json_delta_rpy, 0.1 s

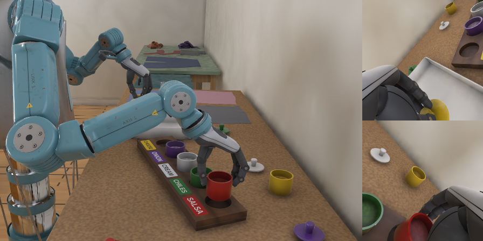R 376 -531 82, 0 0 -100, 96 -29 0, 51, tips 15 13 124, 22 79 125, 4 80 125. L 397 51 133, 0 -1 -100, -80 59 -1, 9, tips 15 -33 124, 21 -56 125, 4 -59 125. Base. Camera -26 -1120 458, 43 84 -32, 89 -45 3

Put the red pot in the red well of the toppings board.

{"right": {"position": {"x": -0.1, "y": -0.4, "z": -3.8}, "grip": 0.38}, "left": {"grip": 0.00}}
